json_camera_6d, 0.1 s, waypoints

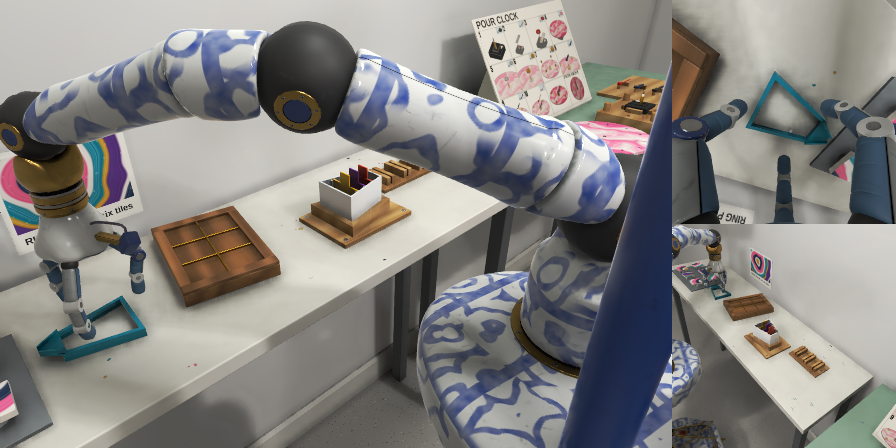R -325 106 696, 3 85 52, -78 35 -52, 92, tips 0 -54 147, 47 27 147, -47 27 147. Base. Camera 492, -4 -86 -51
{"arm": {"position": [-0.325, 0.106, 0.696], "rotation": [0.628, 0.388, -0.675, -0.778, 0.347, -0.524], "gripper": 0.092, "thumb": [0.000, -0.054, 0.147], "index": [0.047, 0.027, 0.147], "middle": [-0.047, 0.027, 0.147]}, "base": [0.000, 0.000, 0.000]}

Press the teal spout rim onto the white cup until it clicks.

{"arm": {"position": [-0.326, 0.129, 0.715], "rotation": [0.628, 0.388, -0.675, -0.778, 0.347, -0.524], "gripper": 0.090, "thumb": [0.000, -0.052, 0.147], "index": [0.045, 0.026, 0.147], "middle": [-0.045, 0.026, 0.147]}, "base": [0.000, 0.000, 0.000]}
